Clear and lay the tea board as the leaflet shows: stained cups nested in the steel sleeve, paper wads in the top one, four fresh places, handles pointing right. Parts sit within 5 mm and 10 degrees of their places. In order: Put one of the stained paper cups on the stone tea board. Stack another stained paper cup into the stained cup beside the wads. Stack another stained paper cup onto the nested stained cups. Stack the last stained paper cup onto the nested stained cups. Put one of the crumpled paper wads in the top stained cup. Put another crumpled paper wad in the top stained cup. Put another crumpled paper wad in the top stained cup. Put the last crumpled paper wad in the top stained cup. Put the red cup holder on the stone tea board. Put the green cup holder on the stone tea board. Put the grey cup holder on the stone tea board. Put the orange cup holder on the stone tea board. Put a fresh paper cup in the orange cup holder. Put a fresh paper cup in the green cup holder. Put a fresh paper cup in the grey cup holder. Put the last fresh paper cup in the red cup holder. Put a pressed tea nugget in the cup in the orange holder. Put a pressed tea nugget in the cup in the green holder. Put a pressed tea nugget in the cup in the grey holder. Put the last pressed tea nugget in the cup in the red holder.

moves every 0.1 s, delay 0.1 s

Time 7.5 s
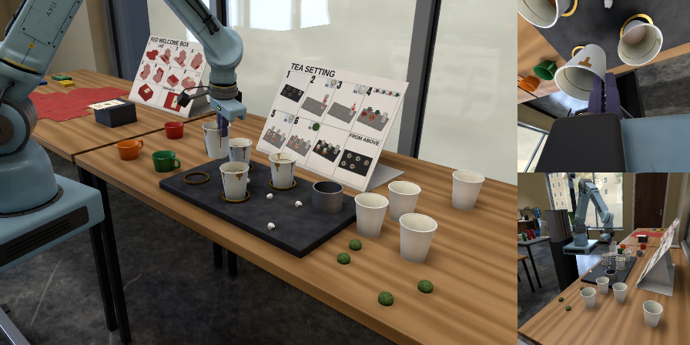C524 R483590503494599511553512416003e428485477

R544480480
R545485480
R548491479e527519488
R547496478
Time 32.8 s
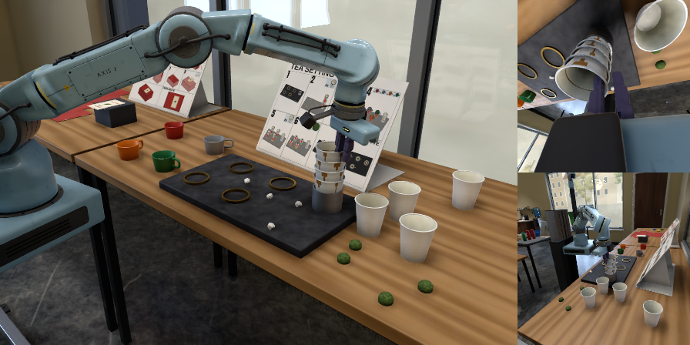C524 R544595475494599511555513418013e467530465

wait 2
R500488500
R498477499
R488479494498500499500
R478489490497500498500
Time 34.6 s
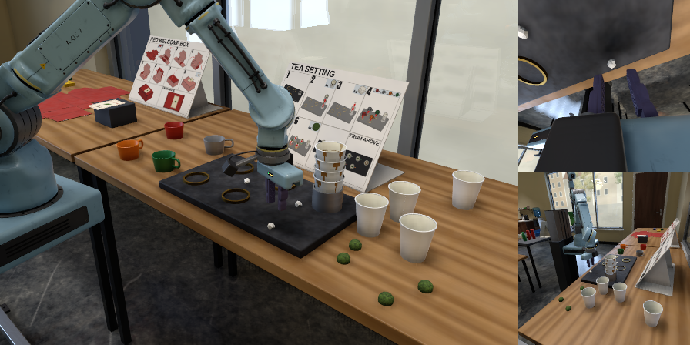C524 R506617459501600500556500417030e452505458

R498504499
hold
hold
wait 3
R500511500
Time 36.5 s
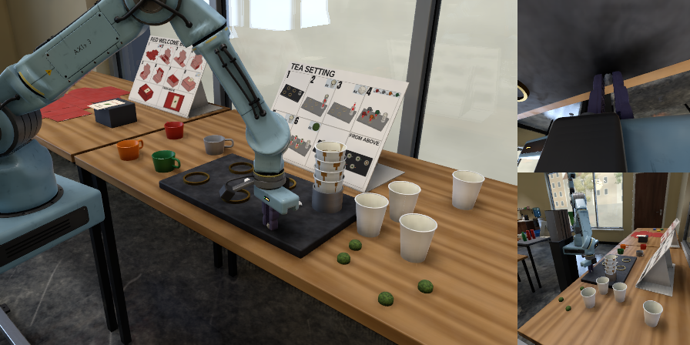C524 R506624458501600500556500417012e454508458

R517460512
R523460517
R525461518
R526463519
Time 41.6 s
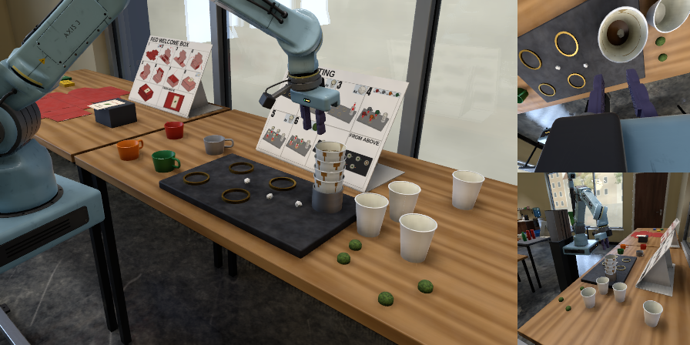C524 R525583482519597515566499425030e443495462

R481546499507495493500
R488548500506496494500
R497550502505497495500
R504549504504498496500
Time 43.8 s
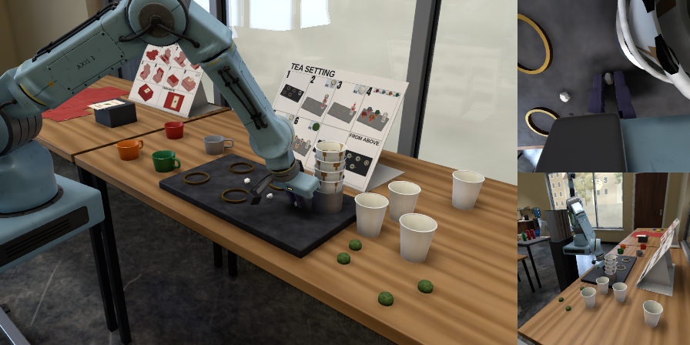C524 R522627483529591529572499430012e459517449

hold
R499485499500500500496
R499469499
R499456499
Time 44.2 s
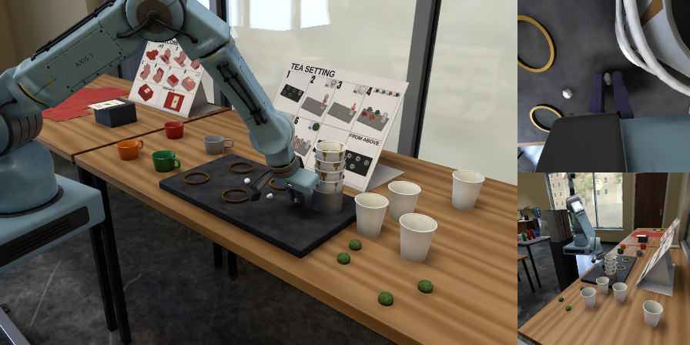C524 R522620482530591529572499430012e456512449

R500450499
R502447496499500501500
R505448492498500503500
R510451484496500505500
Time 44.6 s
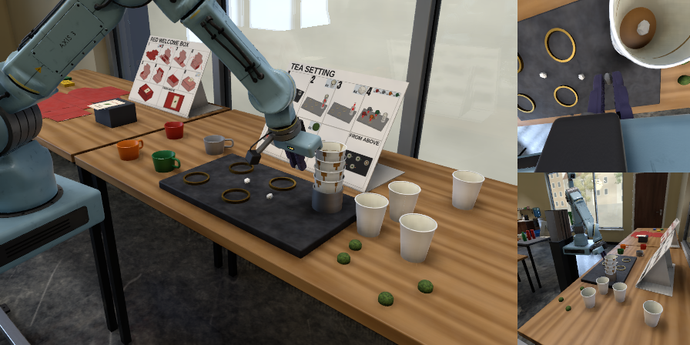C524 R522597481528592528572499430012e446500451

R515455478494500506500
R520463478492499508500
R524471481489499511500
R525487500487500512500
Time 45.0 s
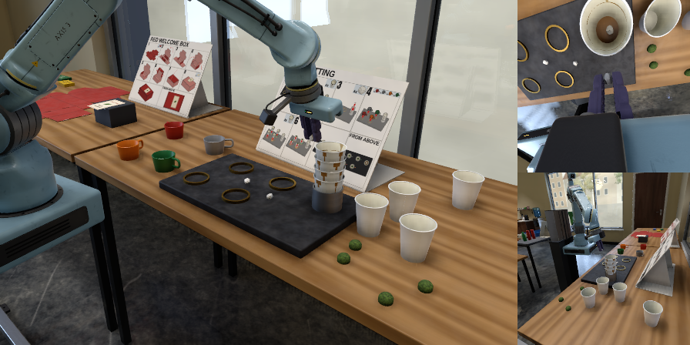C524 R531580471516597516572500431012e447500456

R523505525487500512500
R517518533489500510500
R510523525493500506500
R504516512497500503500
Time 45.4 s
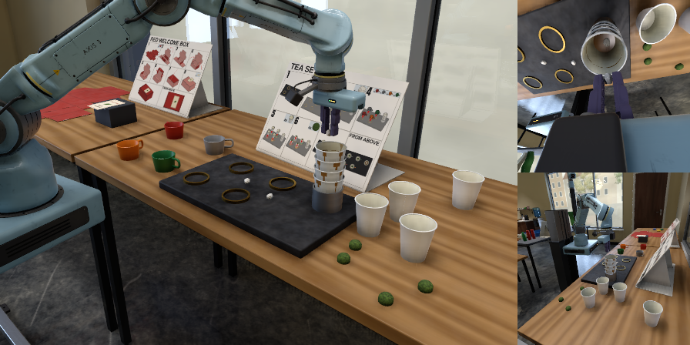C524 R538585481502600501572499431012e458515470

R502507505
hold
hold
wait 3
R500517500
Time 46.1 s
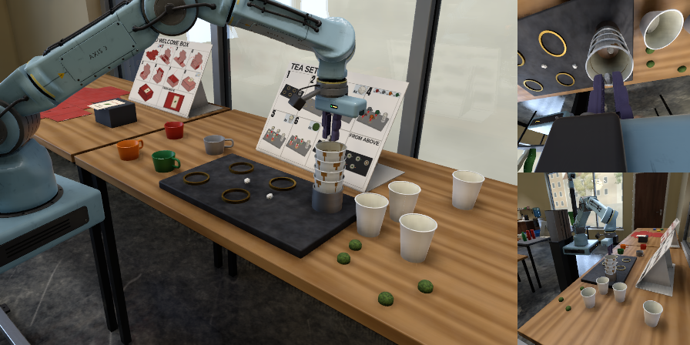C524 R538587483501600500572499431012e460517471

R500533500
R500537500
R500530499
R500521499
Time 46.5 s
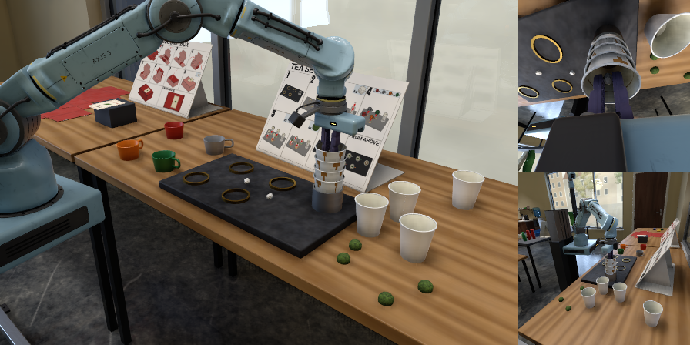C524 R538599483501600500572500431012e462522471

R500513500
R500505500
R500501500
hold
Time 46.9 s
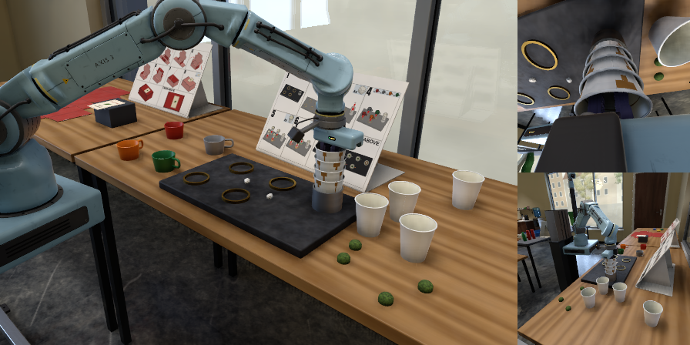C524 R538604482501600500572500431012e463523471

hold
R500500500500500500510
R500500500500500500506
hold
hold
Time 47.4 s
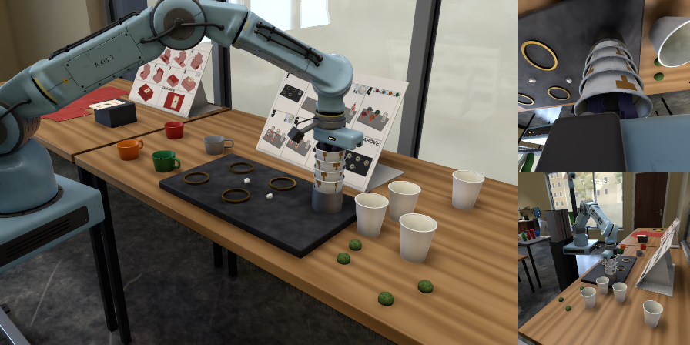C524 R538604482501600500572499431018e463523471

hold
hold
R500487500
R500473500
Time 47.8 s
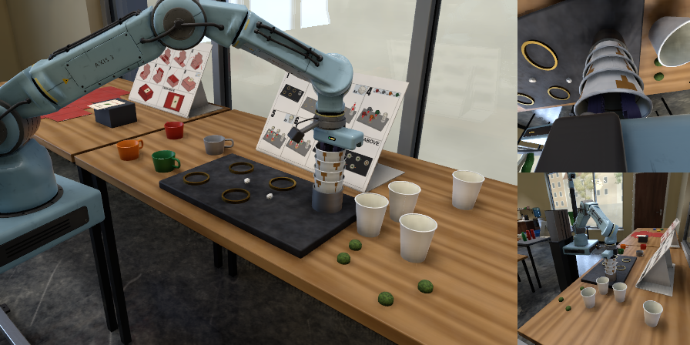C524 R538602482501600500572500431018e463522471

R500463500
R498462501
R486467505
R473477509500500500512e478467498
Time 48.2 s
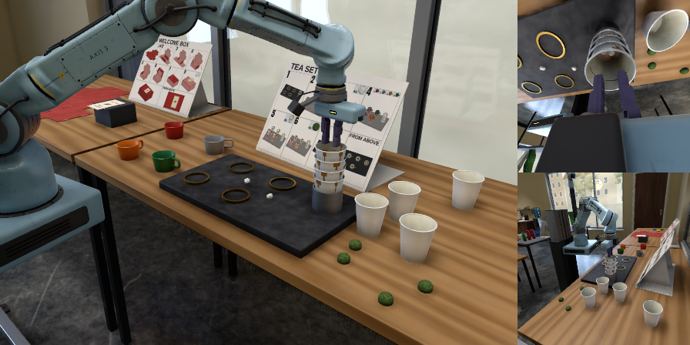C524 R536587483501600500572499430018e458514471

R463493512
R458509513
R458523513
R462530512
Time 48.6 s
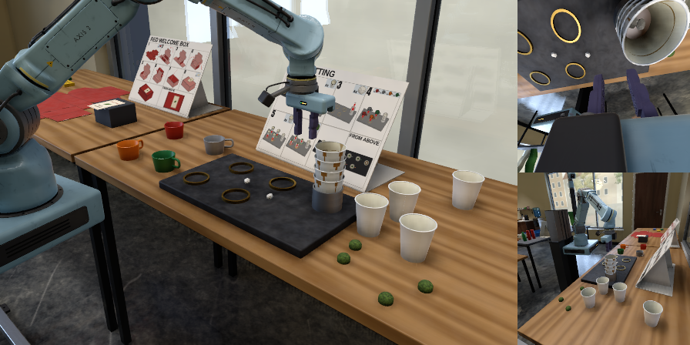C524 R519589489501600500572499431030e448501472

R467536509
R472540508
R479544507
R486545505
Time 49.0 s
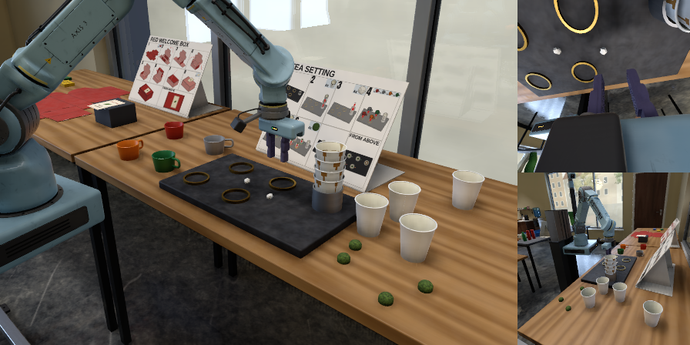C524 R506607493501600500572499431030e448501475

R492538502
R496527500
R499513500
R500504500
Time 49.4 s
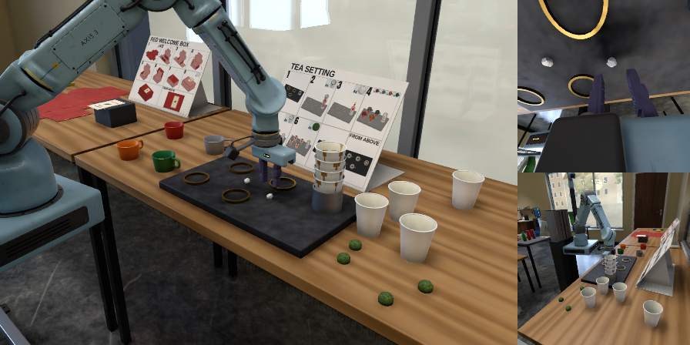C524 R504619493501600500572500431030e452507476

hold
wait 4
R501511500
R502521499
R502520499
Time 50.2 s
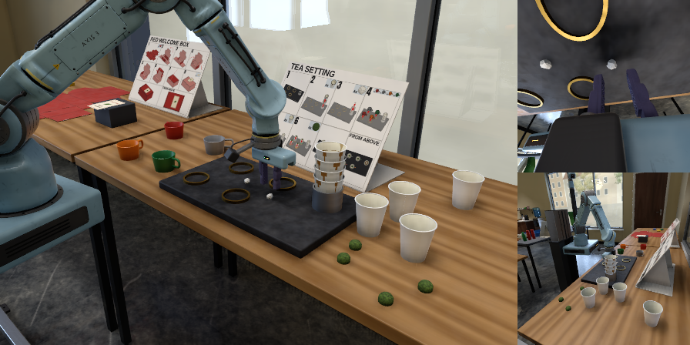C524 R504622493501600500572500431030e454510477

R501513499500500500479
R501507499
R501503499
hold
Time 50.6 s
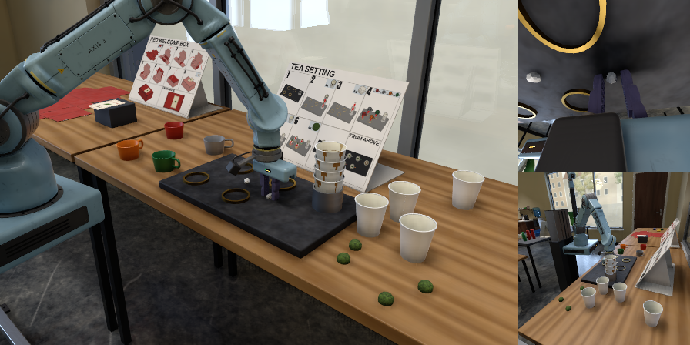C524 R505628493501600500572500431016e456513477

hold
R500501500
hold
R500500500500500500496
hold
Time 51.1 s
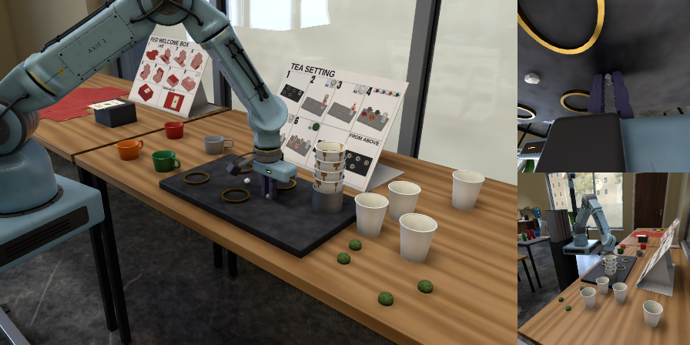C524 R505628493501600500572500431012e456513477

hold
hold
hold
R500488500
R500474500
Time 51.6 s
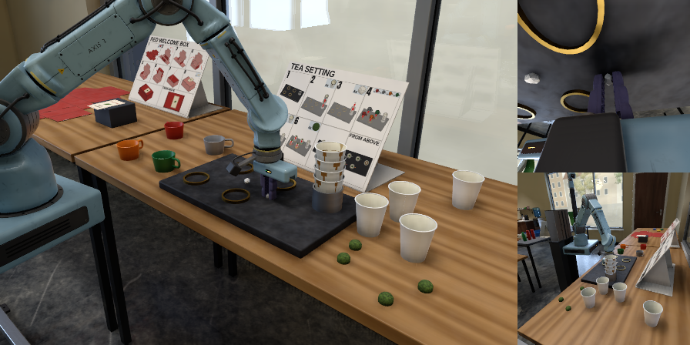C524 R505626493501600500572500431012e455512477

R501462499
R505457498
R512455497
R518457495
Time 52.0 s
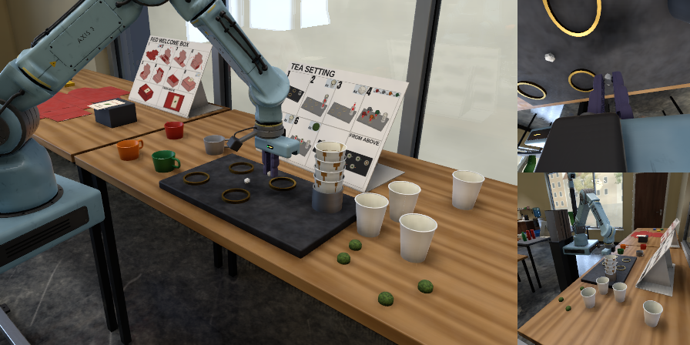C524 R508607492501600500572499431012e449502474

R523460493
R528462491
R532467491
R536472490
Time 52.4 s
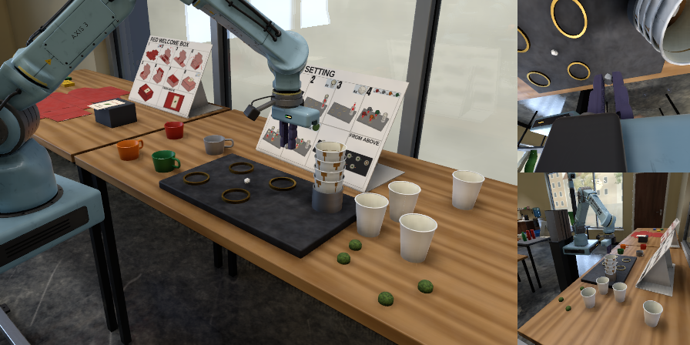C524 R519590488501600500572500431012e449502472

R539480488
R540490488
R533501491
R523508494
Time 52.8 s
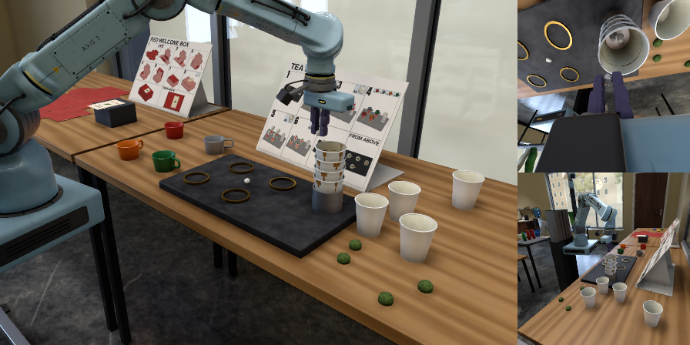C524 R536585483500600500572500431012e457513471

R511506497
hold
hold
R500501500
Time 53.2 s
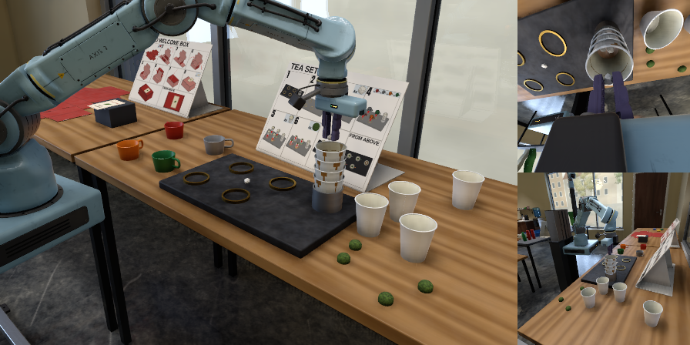C524 R538587483501600500572499431012e460517471

R500501500
hold
hold
R500516500
R500532500
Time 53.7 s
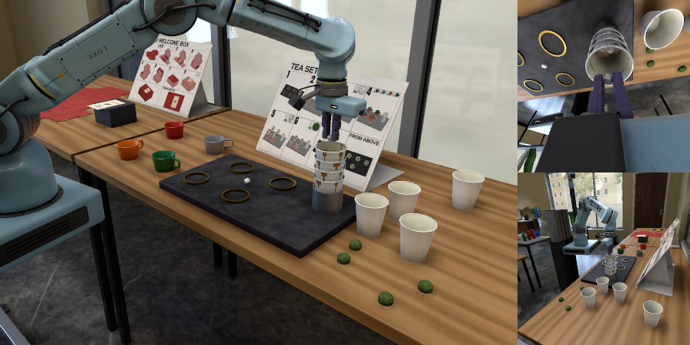C524 R538587483501600500572499431012e460517471

R501536500
R500529500
R500520500
R500512500
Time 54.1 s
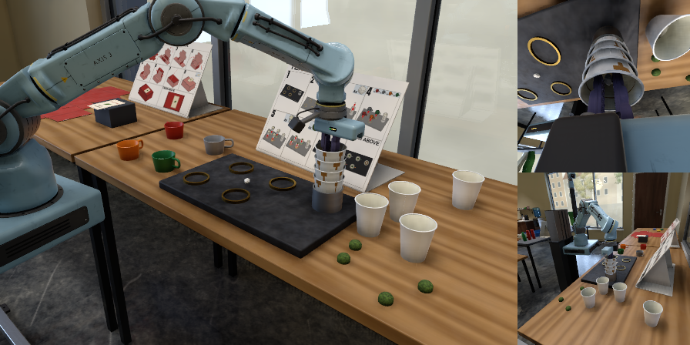C524 R538601483501600500572500431012e463522471

R500505500
hold
R500500500
hold
R500500500500500500510
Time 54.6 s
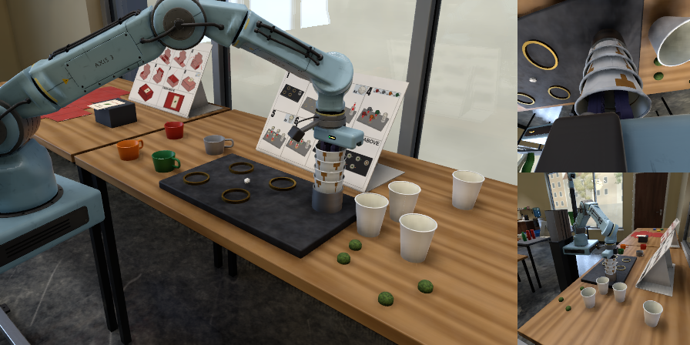C524 R538604483501600500572500431012e463523471

R500500500500500500505
hold
hold
hold
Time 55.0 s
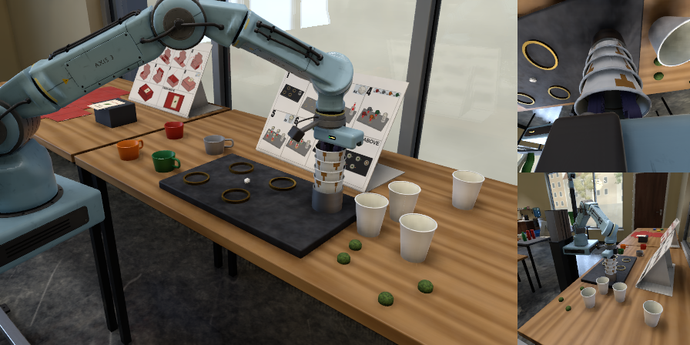C524 R538604483501600500572500431017e463523471

hold
hold
hold
R500487500
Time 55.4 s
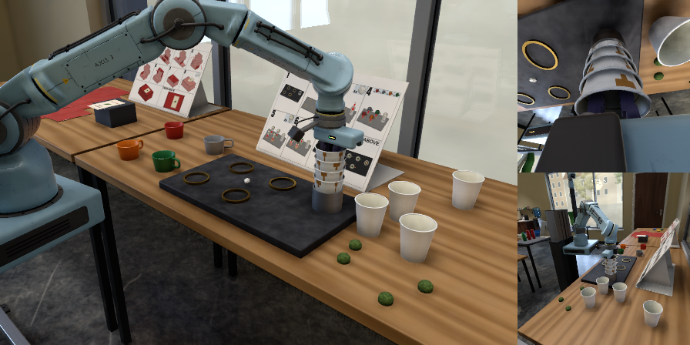C524 R538604483501600500572500431017e463523471

R500474500
R500464500
R497464502
R483473512
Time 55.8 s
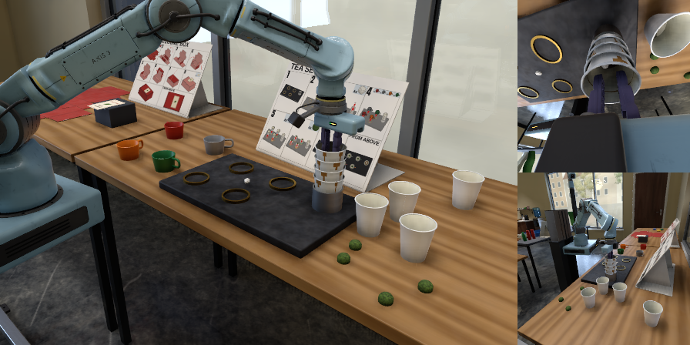C524 R538592483501600500572499430017e460517471

R468486522500500500513
R461498527
R460506526
R461514526e482480507
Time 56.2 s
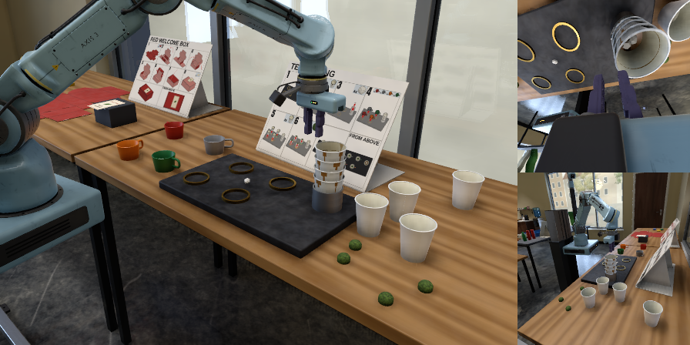C524 R525587492501600500572499430029e450504475

R462519525e486486508
R464525524
R466529523
R469531520
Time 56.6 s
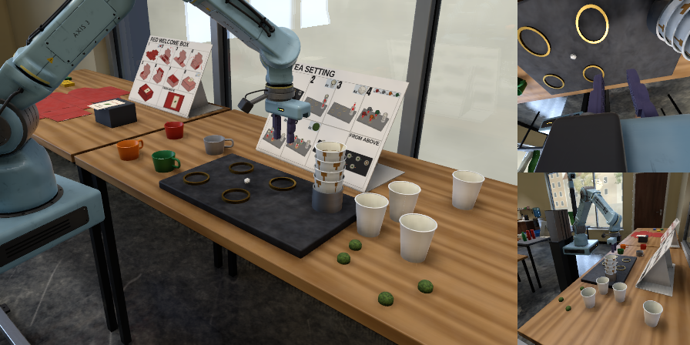C524 R508597503501600500572499430030e445499480

R471533519
R472535519
R473535518
R478528513
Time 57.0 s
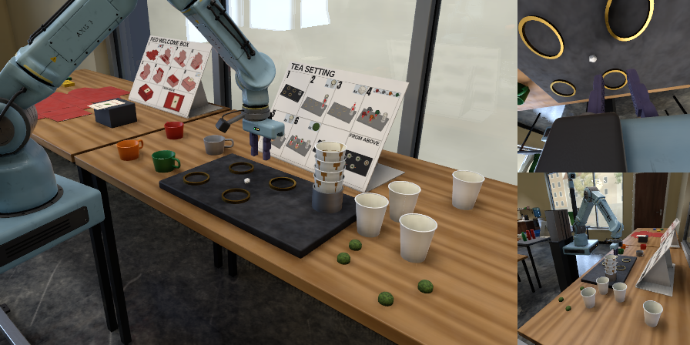C524 R495612512501600500572500431030e445502487

R486520509
R493511504
hold
hold
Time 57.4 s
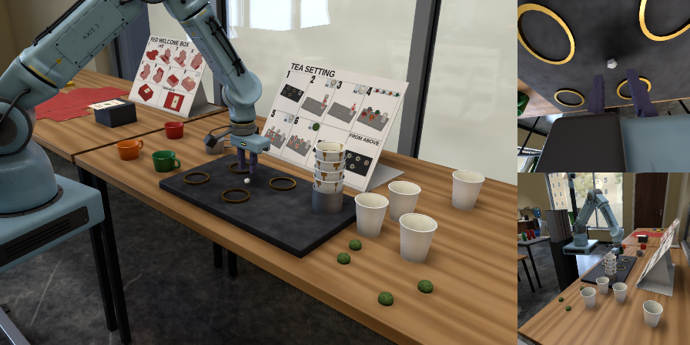C524 R490619515501600500572500430030e446504490

hold
R500500501
hold
R500500500
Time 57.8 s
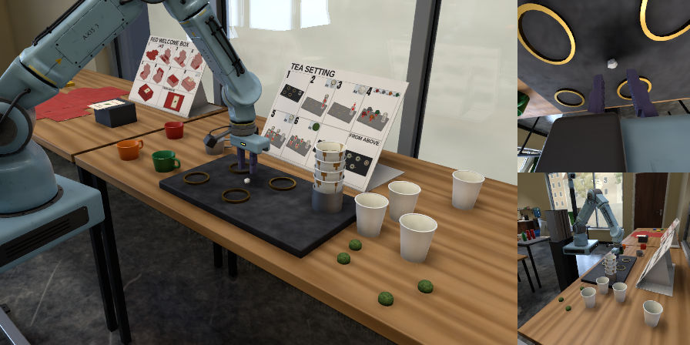C524 R490619515501600500572500430030e446504490

hold
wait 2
R501511499
R501521499
R502520499
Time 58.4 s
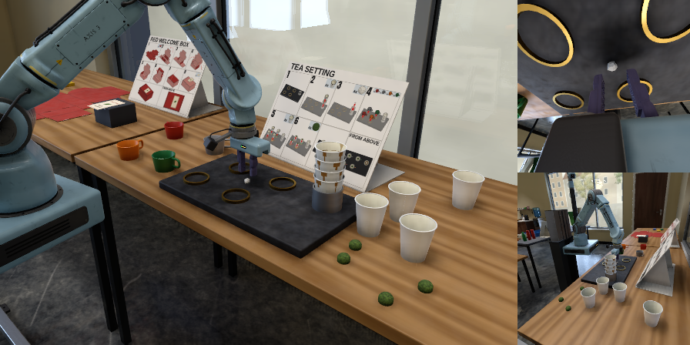C524 R490624515501600500572500431030e448507491

R501513498500500500479
R501507498
hold
R501500500
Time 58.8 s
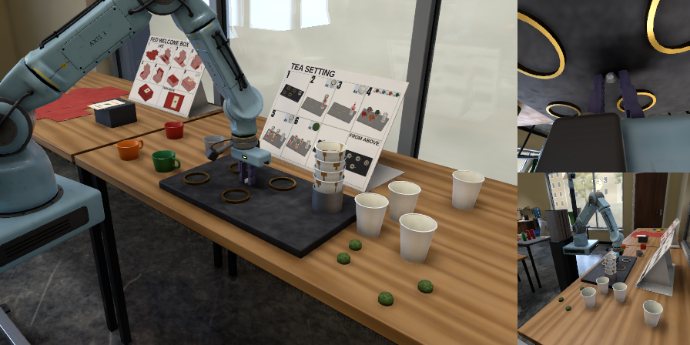C524 R491628514501600500572500431015e450510492

hold
hold
hold
R500487500500500500496
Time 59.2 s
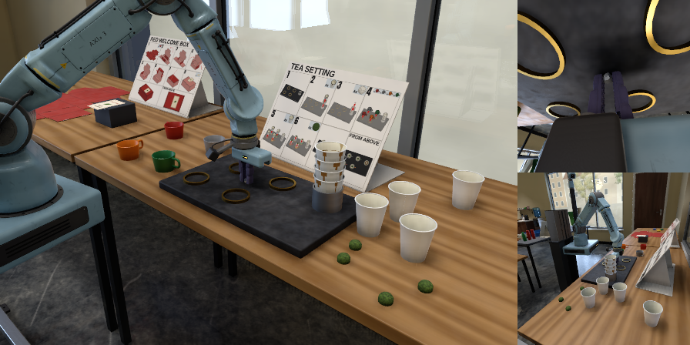C524 R491628514501600500572500431012e450510492

R501474499
R510465493
R520463487
R525463483
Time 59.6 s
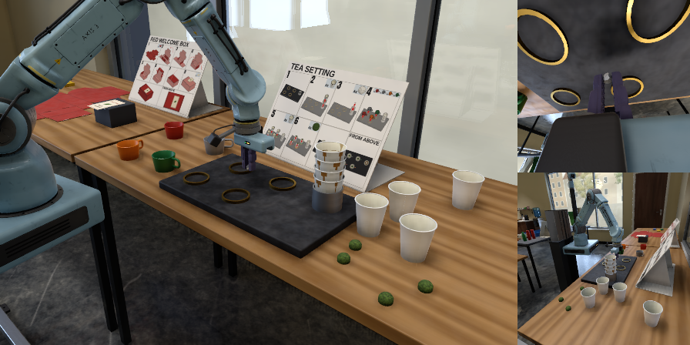C524 R496614511501600500572499430011e446502487

R528464482
R530466480
R532468479
R533471478
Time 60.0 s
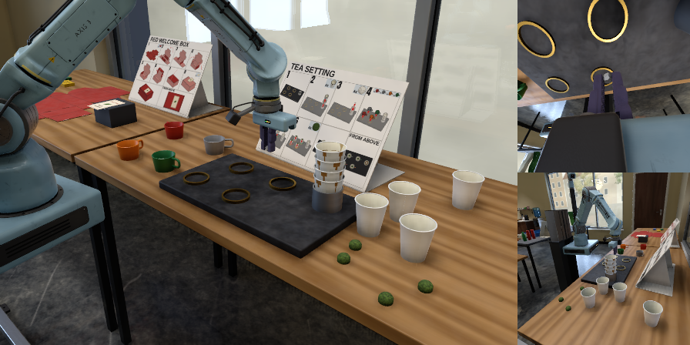C524 R508598502501600500572500430011e446500479

R534474478
R536477476
R538481475
R539487475
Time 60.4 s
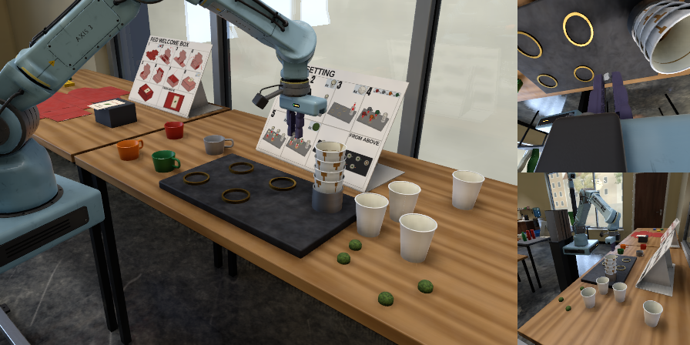C524 R524587492501600500572500431011e451505474

R538492475
R531499480
R521505487
R510505494
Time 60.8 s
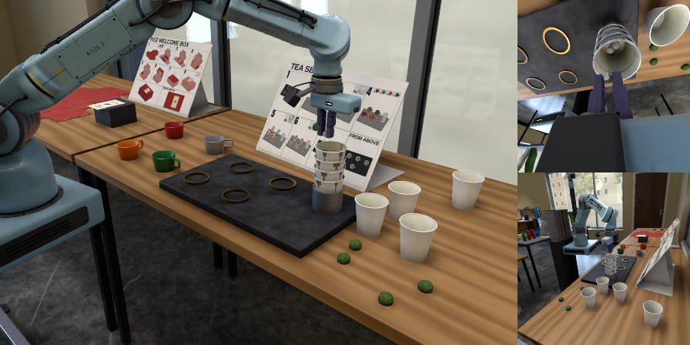C524 R538586483500600500572500431011e459516471

hold
hold
hold
R500500500
hold
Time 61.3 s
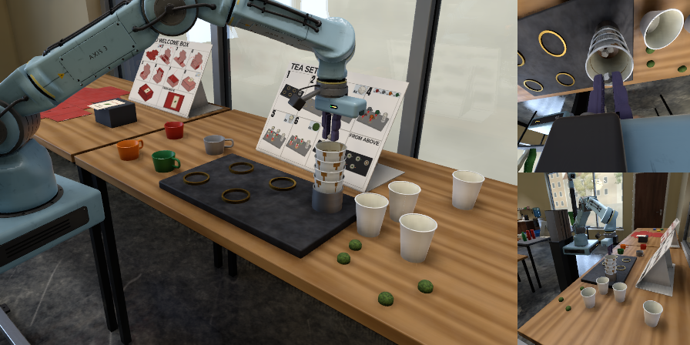C524 R538587482501600500572499430011e460517471

hold
R500515500
R500529500
R501533500
R500527500
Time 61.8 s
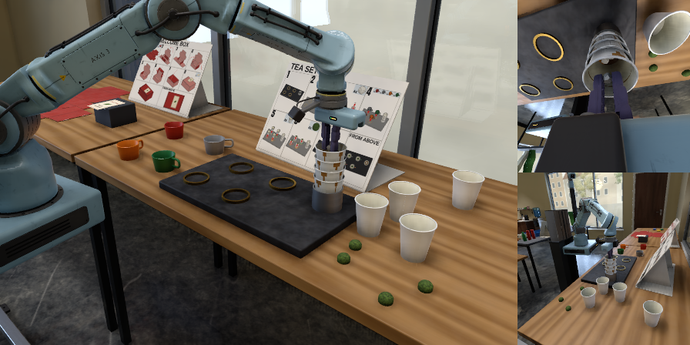C524 R539597482500600500572500431011e462520471

R500519500
R500512500
R500505500
hold
